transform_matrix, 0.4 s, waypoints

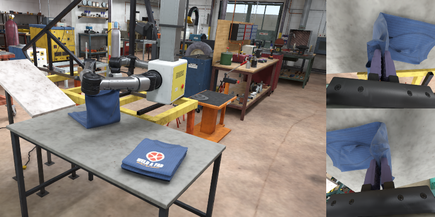R 336 147 279, -1 0 -100, -90 43 1, 7. L 417 320 278, -1 1 -100, 90 -43 -1, 5. Base. Camera -681 1681 762, 36 -87 -32, -91 -40 7
right matrix: -0.427 -0.904 -0.008 0.336 -0.904 0.427 0.004 0.147 0.000 0.009 -1.000 0.279; gripper: 0.007
left matrix: 0.427 0.904 -0.009 0.417 0.904 -0.427 0.008 0.320 0.003 -0.012 -1.000 0.278; gripper: 0.005
base: 0.000 0.000 0.000

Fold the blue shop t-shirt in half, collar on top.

right matrix: -0.426 -0.904 -0.040 0.376 -0.905 0.426 0.023 0.128 -0.004 0.046 -0.999 0.278; gripper: 0.004
left matrix: 0.426 0.904 -0.040 0.457 0.905 -0.426 0.023 0.301 0.004 -0.046 -0.999 0.278; gripper: 0.002
